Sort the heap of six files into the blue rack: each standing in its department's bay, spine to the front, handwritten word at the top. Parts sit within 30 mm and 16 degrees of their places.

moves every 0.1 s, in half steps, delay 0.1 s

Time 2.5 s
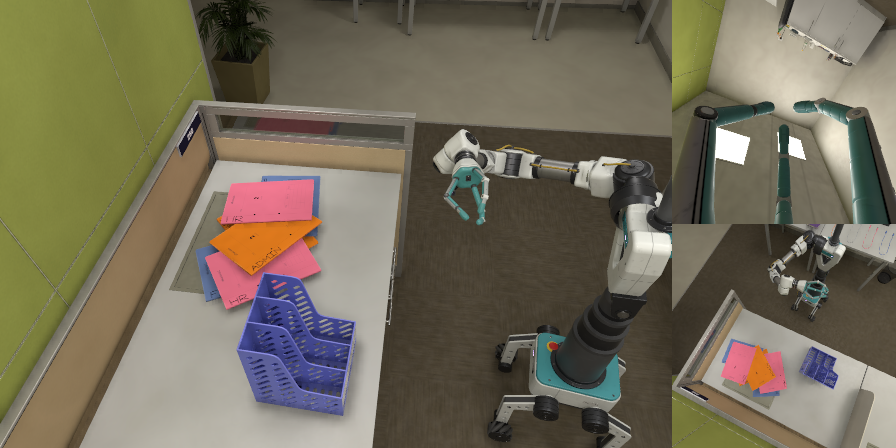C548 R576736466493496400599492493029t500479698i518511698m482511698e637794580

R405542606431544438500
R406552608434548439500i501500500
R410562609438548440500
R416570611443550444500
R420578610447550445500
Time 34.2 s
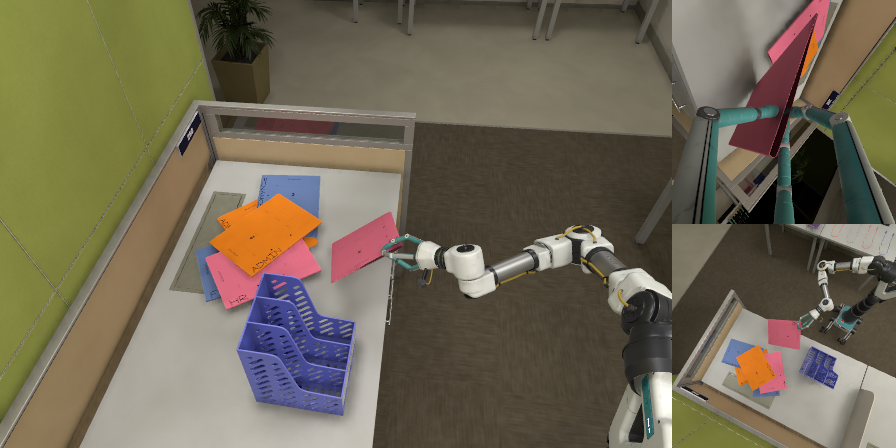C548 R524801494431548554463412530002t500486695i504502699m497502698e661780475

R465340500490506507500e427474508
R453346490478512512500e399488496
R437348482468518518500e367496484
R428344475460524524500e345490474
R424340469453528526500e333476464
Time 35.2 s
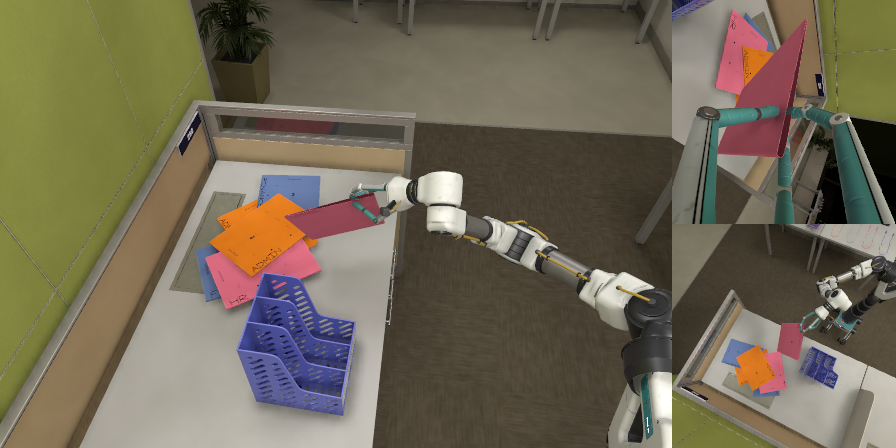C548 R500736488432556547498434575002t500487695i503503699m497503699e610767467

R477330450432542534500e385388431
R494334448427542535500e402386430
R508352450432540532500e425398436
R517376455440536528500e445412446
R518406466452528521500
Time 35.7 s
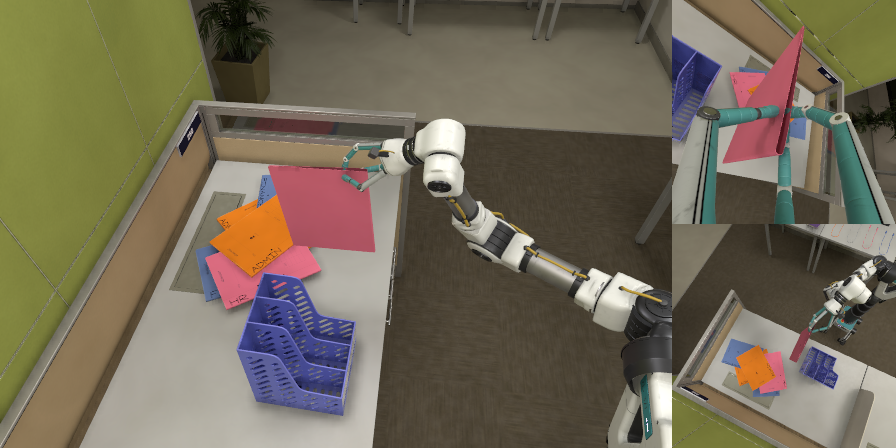C548 R497705479431561539532478592002t500487695i504503699m497503699e587745454

R516430473464520517500
R511456482478512510500
R507476490
hold
hold
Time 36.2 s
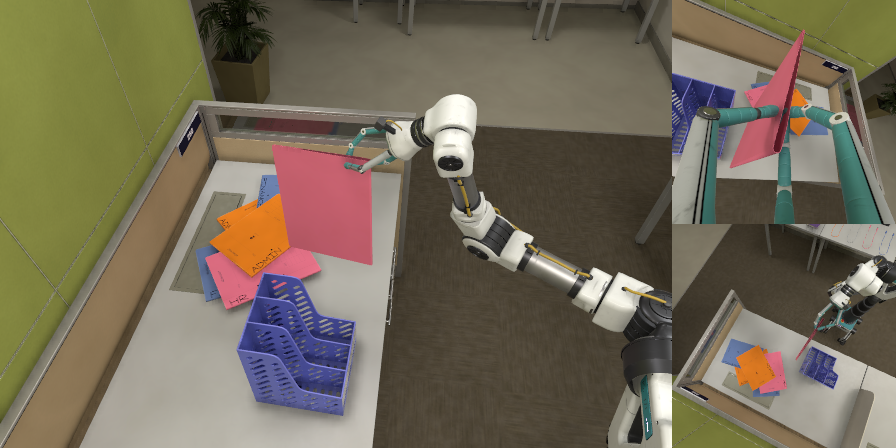C548 R499694474429562534544500590002t500486695i504502699m497503698e581735447

hold
hold
hold
hold
R504496493505490504500
R506496485508478507500
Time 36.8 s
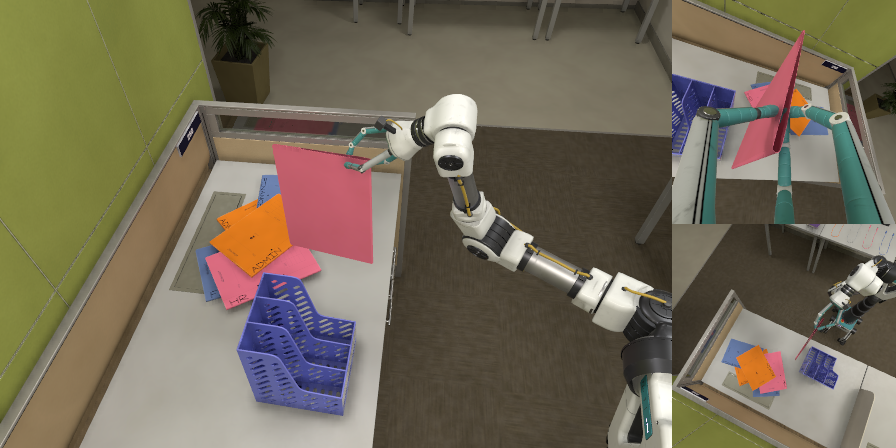C548 R499694474429562534544501590002t500486695i504502699m497503698e581735447

R504496464510472509500
R500496437510472509500
R489496403507480506500
R480496375e475512466
R475498357e475500466
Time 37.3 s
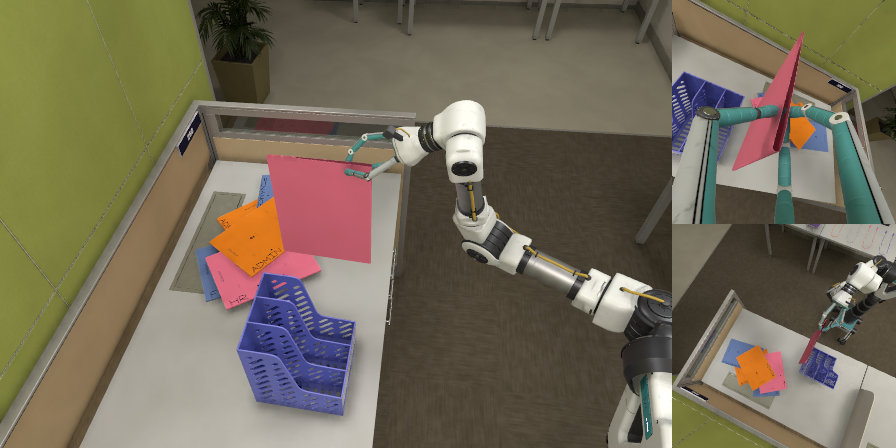C548 R498694466422557526530497595002t500486696i504502699m497503698e581739447

R474500353e481488474
R475500351e485480479
R474500353e487476480
R475500351e483472472
R474502353e479470465
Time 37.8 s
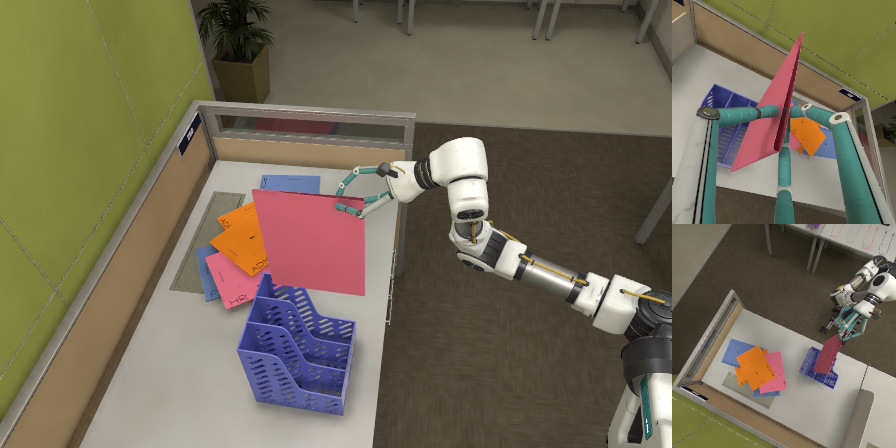C548 R492694438421556525528497596002t500486696i504502699m497503698e577737441

R474502355e477470458
R475508364e479478458
R481526386e491490481
R485554414e497516497
R487588452499498502500e507554519
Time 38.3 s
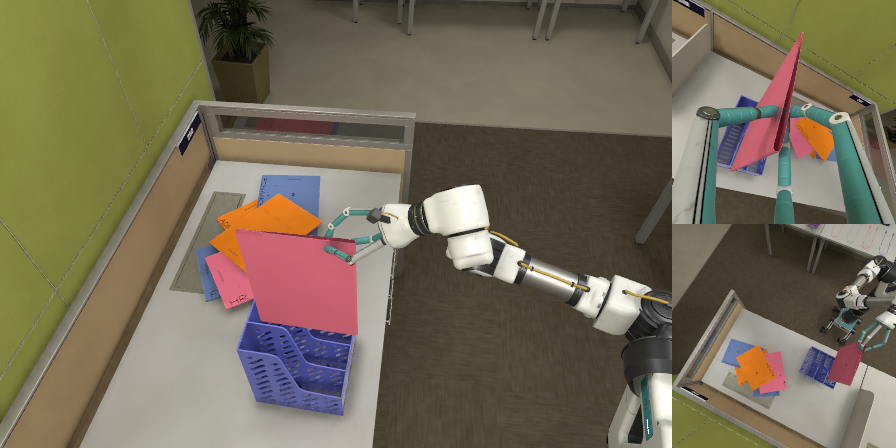C548 R487696411421556525528497596002t500486696i504502699m497503698e572731433

R485614479e514586529
R482630497501498504500e520600533
R478636504e526606533
R473638507501500504500e532608532
R471636506501500504500e534602527
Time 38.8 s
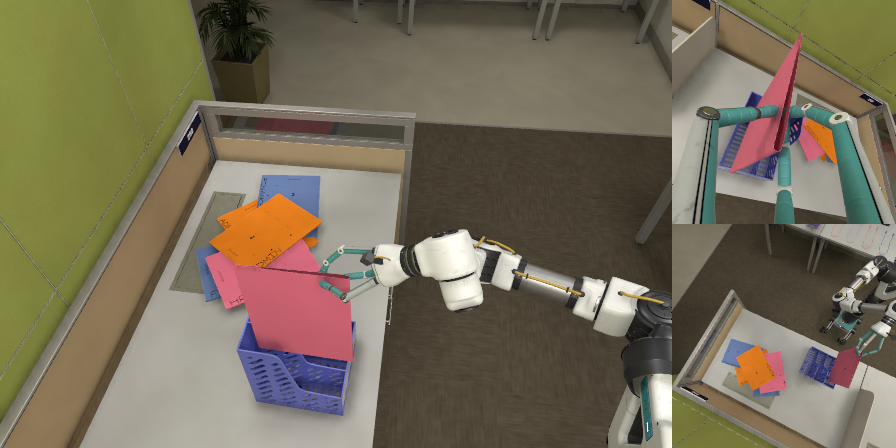C548 R483717406420555525528497596002t500486696i504502699m497503698e575746437

R476632505501500504500e536600521
R482624503e535600510
R489618501e535594508
R496612499e537584509
R499610498e538572511
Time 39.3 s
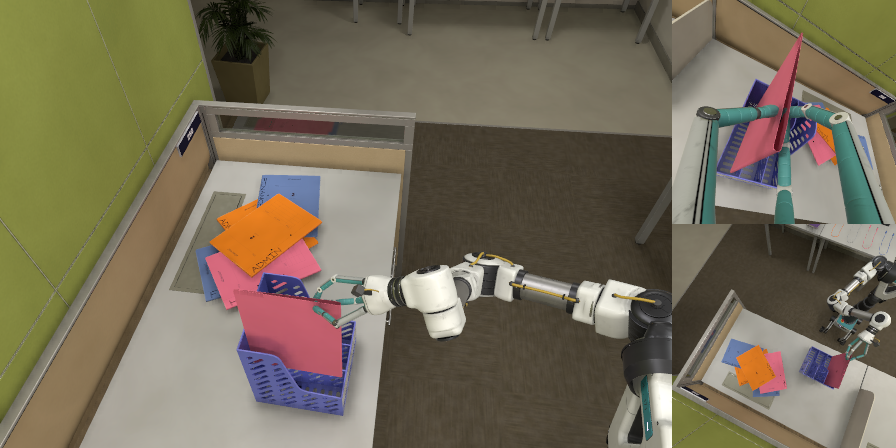C548 R478744408419553525528497596002t500486696i504502699m497503698e581765440

R501608498501500498500e538564511
R501608498499500496500e537558509
R501604496500500494500e534552506
R499592498500500494500e528544504
R499576498500500494500e522534502
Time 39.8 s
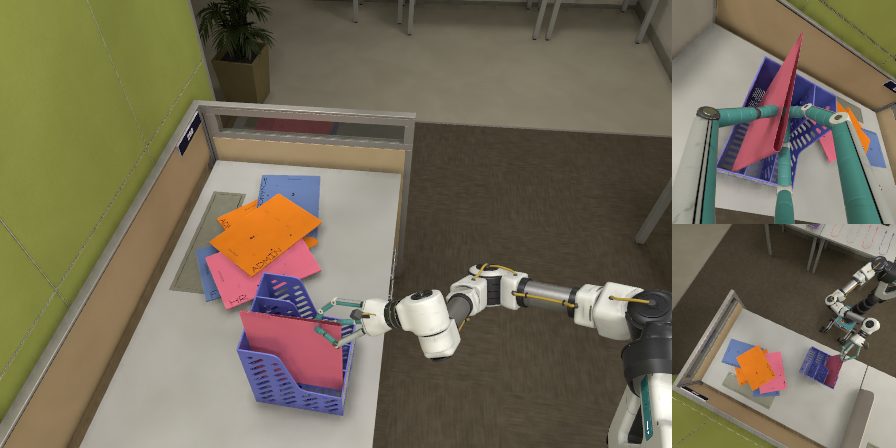C548 R478766408420555525528497596002t500486696i504502699m497503698e588778442

R498562499500500494500e516526501
R496548499497500495500e513520500
R499530498e508512500
R499516496501500498500
R499506481505500497500
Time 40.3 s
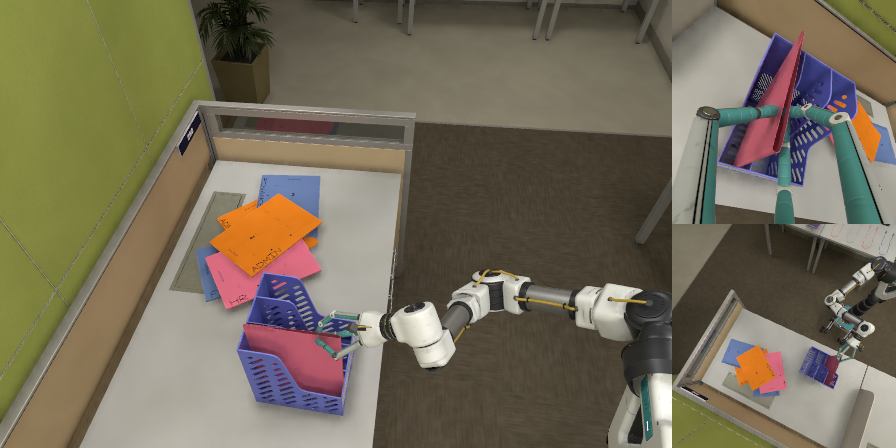C548 R477778408422558525528496596002t500486696i504502699m497503698e591784442

R495506467509500496500
R492506456514500496500
R493506454516500496500
R494506465
hold
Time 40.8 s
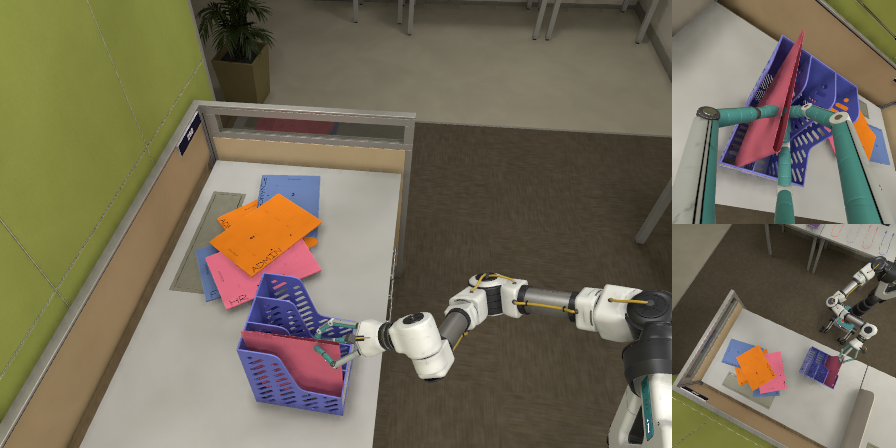C548 R476779403423558528528491596002t500486696i504502699m498503698e587783438

hold
hold
hold
R501498498500500500500
hold
hold
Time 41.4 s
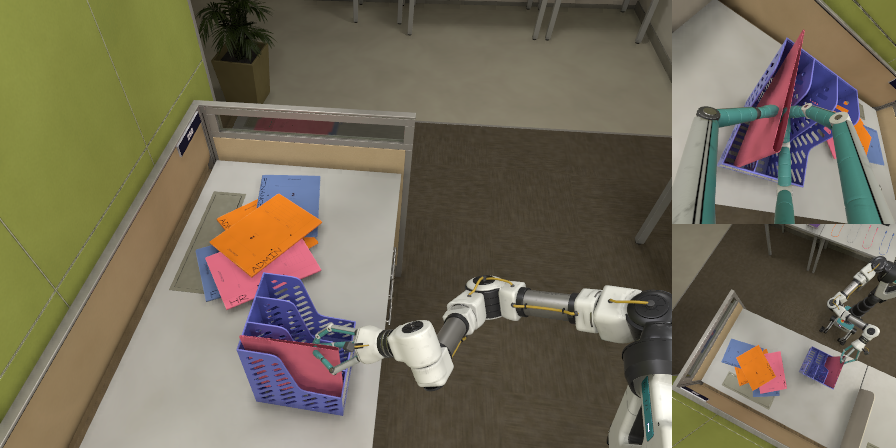C548 R476779401423557529528488595002t500486696i504502699m498503698e586783436

hold
R501498496
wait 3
Rt500515496i475486487m522486488
Rt500504499i493496497m507496497
Rt500499500i501500500m499500500
R501498498t500499500i501501500m499501500
Rt500499500i501500500m498500500
Rt500498499i501501499m498500499
Rt500492501i506503499m493503500
Rt500483502i514508499m481510500
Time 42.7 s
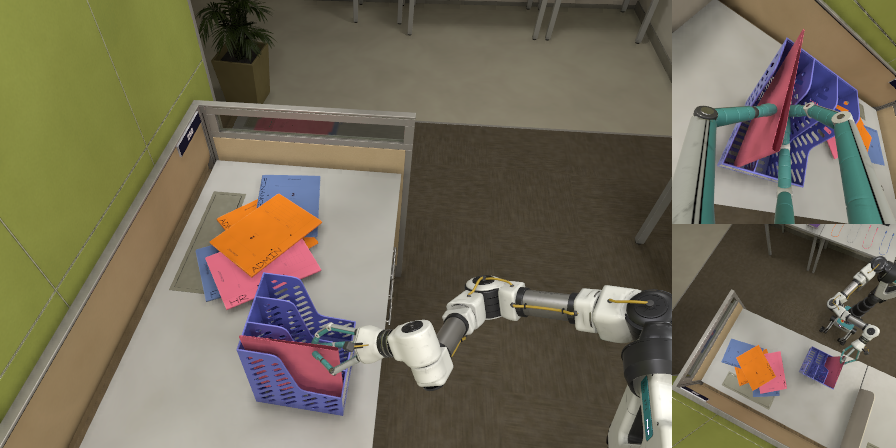C548 R475779401423557529528488595009t500482696i507504700m495504698e586783436

Rt500485503i515509500m483509501
Rt500493502m489506501
hold
Rt500501501
hold
R502502499t500502500
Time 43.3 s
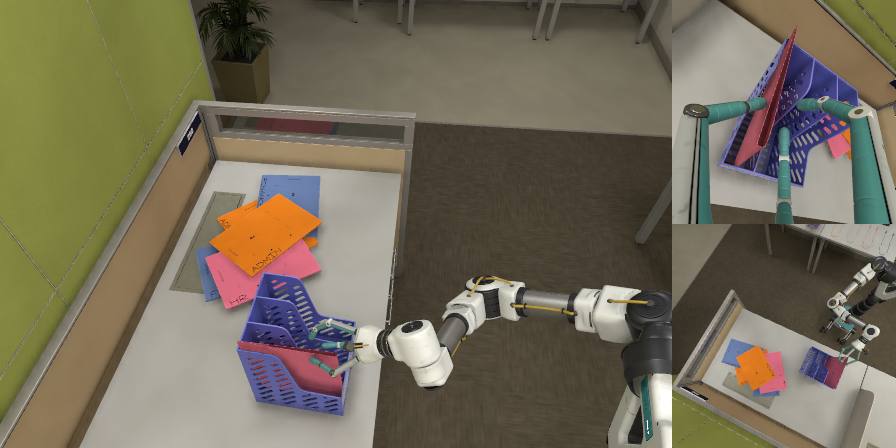C548 R475779401423557529528488595044t500468699i523513699m477514700e586783436

R502506499501500498500t500502500
hold
R506500495t500501500
R517488490t500502500
R531476486t500503500
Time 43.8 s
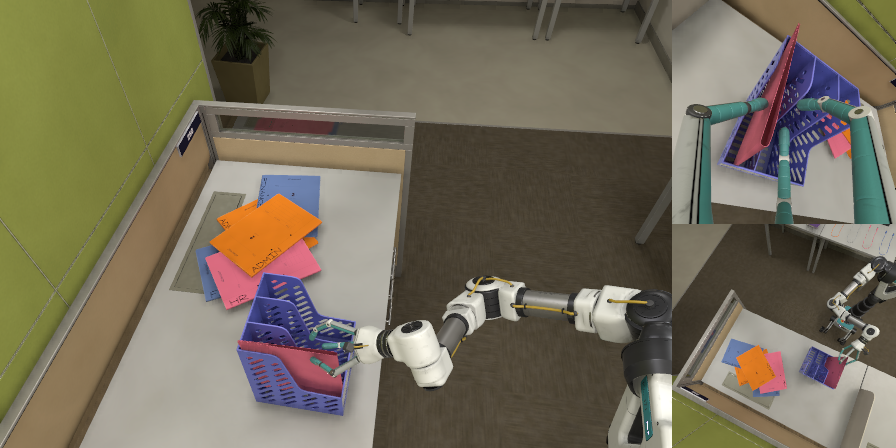C548 R476780401424558530528488595043t500470699i523513699m477514700e586783436

R542466483t500504500
R551462482e502494507
R561458484e503494511
R570458487e505494512
R572460490e505498512
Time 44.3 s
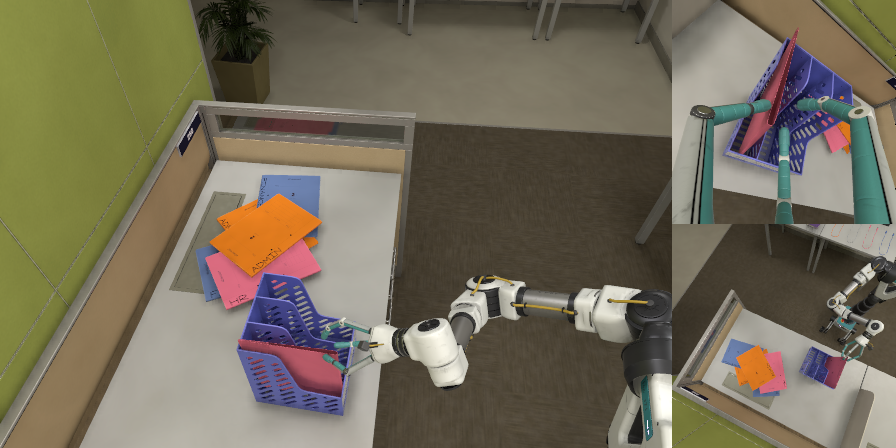C548 R485774399424558529528488595040t500474699i523513699m477514700e586782436

R563466491
R543476494
hold
hold
hold
